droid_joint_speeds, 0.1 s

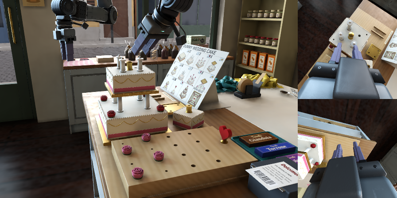R joints -31 3 2 131 19 -100 13, 250 -289 1007, 0 0 -100, -53 -85 0, 37. L joints 55 43 -74 94 -68 14 14, 401 95 1074, -28 -61 -74, -87 49 -7, 37. Torso joints 648. Base. Camera 1190 357 1182, -91 -27 -32, -29 96 0

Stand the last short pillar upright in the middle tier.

[0.01, 0.00, 0.01, 0.00, 0.00, 0.00, -0.01, 0.61, -0.18, 0.38, -0.15, 0.13, 0.22, -0.37, -0.61, 0.61, 0.000, 0.000, 0.000, 0.00]
